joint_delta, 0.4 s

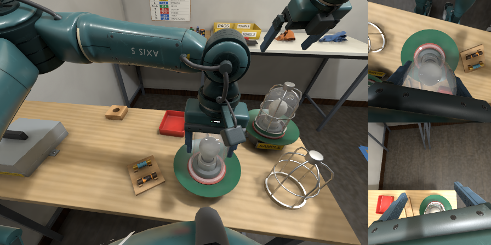R joints 95 34 -58 79 -110 98 26, 608 -206 274, 52 10 -85, 21 -98 2, 110. L joints 108 14 -93 107 -73 86 -88, 346 -18 117, 0 0 -100, 1 100 0, 81. Torso joints 331. Base. Head 7 42. Camera 112 10 406, 74 10 -67, 13 -99 0

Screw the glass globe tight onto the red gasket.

R501499499499499501501500 L462504536496480540036495
